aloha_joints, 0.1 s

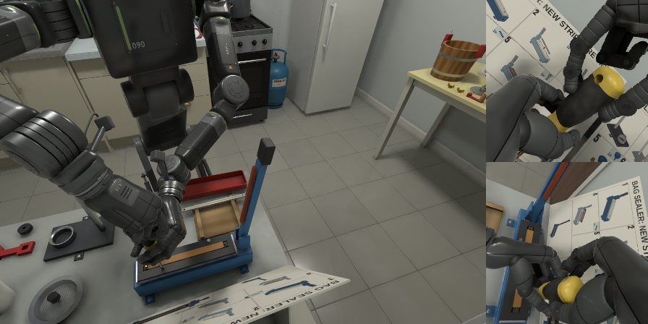R joints 92 41 -103 79 101 -53 -20, 554 -208 250, -9 -16 -98, 60 78 -18, 27, tips 15 23 124, 25 65 126, 6 65 125, -10 41 57, -22 41 52. L joints 47 -8 -83 53 130 35 9, 563 -232 190, 40 -90 -17, -92 -40 0, 8, tips 15 -35 125, 24 -58 125, 7 -58 125, -10 -40 66, -22 -39 60. Torso joints 395. Base. Camera 877 -176 659, -63 38 -68, 52 85 -1
[0.826, -0.136, -1.449, 0.932, 2.276, 0.615, 0.157, 0.09, 0.015, -0.035, 0.125, 0.024, -0.058, 0.125, 0.007, -0.058, 0.125, -0.010, -0.040, 0.066, -0.022, -0.039, 0.060, 1.603, 0.724, -1.795, 1.371, 1.760, -0.928, -0.341, 0.28, 0.015, 0.023, 0.124, 0.025, 0.065, 0.126, 0.006, 0.065, 0.125, -0.010, 0.041, 0.057, -0.022, 0.041, 0.052, 0.395, 0.000, 0.000, 0.000]

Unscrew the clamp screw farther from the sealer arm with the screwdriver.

[0.830, -0.130, -1.447, 0.946, 2.291, 0.618, 0.142, 0.08, 0.015, -0.035, 0.125, 0.024, -0.058, 0.125, 0.007, -0.058, 0.125, -0.010, -0.040, 0.066, -0.021, -0.039, 0.060, 1.547, 0.647, -1.702, 1.175, 1.969, -1.140, -0.960, 0.13, 0.017, 0.039, 0.121, 0.023, 0.056, 0.123, 0.006, 0.059, 0.123, -0.010, 0.041, 0.057, -0.021, 0.042, 0.051, 0.392, 0.000, 0.000, 0.000]
